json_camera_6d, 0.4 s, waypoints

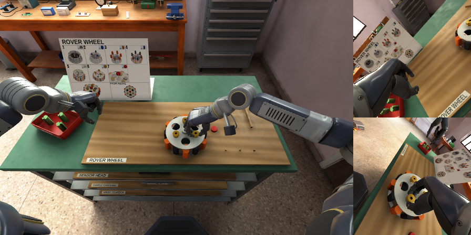R 76 62 636, 0 62 79, -98 -14 11, 18, tips 14 31 124, 24 63 125, 5 63 125, -9 40 59, -21 40 53. L -296 -4 590, 0 61 79, -26 76 -59, 17, tips 15 -25 124, 15 -69 126, 6 -43 74, -10 -40 66, -21 -39 59. Base. Head 0 52. Camera 637, 0 -61 -79
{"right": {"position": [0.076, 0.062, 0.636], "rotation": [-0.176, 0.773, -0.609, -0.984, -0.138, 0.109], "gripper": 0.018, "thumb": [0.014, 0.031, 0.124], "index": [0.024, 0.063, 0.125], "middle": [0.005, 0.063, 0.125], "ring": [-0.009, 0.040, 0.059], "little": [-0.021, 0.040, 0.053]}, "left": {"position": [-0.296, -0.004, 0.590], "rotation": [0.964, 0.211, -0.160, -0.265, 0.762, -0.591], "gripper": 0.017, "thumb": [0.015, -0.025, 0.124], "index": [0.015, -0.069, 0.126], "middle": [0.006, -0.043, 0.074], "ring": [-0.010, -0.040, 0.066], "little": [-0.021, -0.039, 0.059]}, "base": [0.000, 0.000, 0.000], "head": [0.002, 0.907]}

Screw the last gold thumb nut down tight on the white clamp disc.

{"right": {"position": [0.076, 0.063, 0.637], "rotation": [-0.714, 0.550, -0.433, -0.700, -0.562, 0.441], "gripper": 0.002, "thumb": [0.017, 0.052, 0.117], "index": [0.022, 0.053, 0.122], "middle": [0.005, 0.053, 0.121], "ring": [-0.009, 0.040, 0.058], "little": [-0.021, 0.041, 0.052]}, "left": {"position": [-0.296, -0.005, 0.591], "rotation": [0.964, 0.211, -0.160, -0.265, 0.762, -0.591], "gripper": 0.017, "thumb": [0.014, -0.025, 0.124], "index": [0.015, -0.069, 0.126], "middle": [0.006, -0.043, 0.075], "ring": [-0.010, -0.041, 0.066], "little": [-0.021, -0.039, 0.060]}, "base": [0.000, 0.000, 0.000], "head": [0.003, 0.907]}
